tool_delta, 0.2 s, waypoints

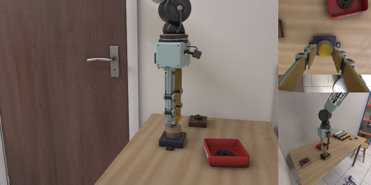R 110 289 906, 0 100 -1, -41 0 -91, 51. Camera 391, 0 23 97, 100 1 0

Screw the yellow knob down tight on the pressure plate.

R500500500500500501480
